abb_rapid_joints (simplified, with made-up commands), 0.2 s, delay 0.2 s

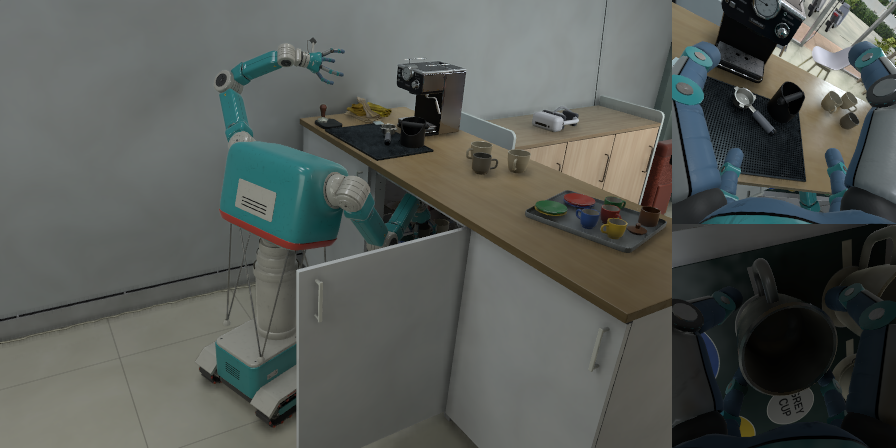R joints 47 6 4 88 4 -98 84, 618 -234 533, 37 3 -93, 24 -97 6, 84, tips 0 -49 123, 49 0 123, 0 49 123, -49 0 123. L joints 151 85 -79 111 -88 55 33, 491 162 1167, 84 -48 -24, 10 -31 95, 120, tips 0 67 123, 66 0 123, 0 -66 123, -67 0 123. Torso joints 153. Base. Camera -1304 -1428 1618, 68 59 -43, 67 -74 3
T_ROB_R: MoveAbsJ [47.2,6.0,4.5,88.0,3.8,-97.5,84.4], v10, fine, tool0;
T_ROB_R: g_MoveTo 84.2;
T_ROB_R: Set_thumb [0.0,-48.9,122.7];
T_ROB_R: Set_index [48.5,0.0,123.2];
T_ROB_R: Set_middle [0.0,48.8,123.2];
T_ROB_R: Set_ring [-49.5,0.0,123.5];
T_ROB_L: MoveAbsJ [150.7,84.5,-79.4,110.8,-88.4,54.9,33.5], v10, fine, tool0;
T_ROB_L: g_MoveTo 119.7;
T_ROB_L: Set_thumb [0.0,66.7,123.1];
T_ROB_L: Set_index [66.3,0.0,123.4];
T_ROB_L: Set_middle [0.0,-66.3,123.1];
T_ROB_L: Set_ring [-66.7,0.0,123.3];
Set_torso [153.0];
Set_base [0.0,0.0,0.0];

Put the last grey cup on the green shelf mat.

T_ROB_R: MoveAbsJ [37.4,4.6,2.7,104.0,1.9,-90.5,84.3], v400, fine, tool0;
T_ROB_R: g_MoveTo 84.4;
T_ROB_R: Set_thumb [0.0,-49.5,122.7];
T_ROB_R: Set_index [49.7,0.0,123.1];
T_ROB_R: Set_middle [0.0,49.4,123.1];
T_ROB_R: Set_ring [-49.4,0.0,123.6];
T_ROB_L: g_MoveTo 119.9;
T_ROB_L: Set_thumb [0.0,66.7,123.2];
T_ROB_L: Set_index [66.6,0.0,123.3];
T_ROB_L: Set_middle [0.0,-66.7,123.0];
T_ROB_L: Set_ring [-66.3,0.0,123.2];
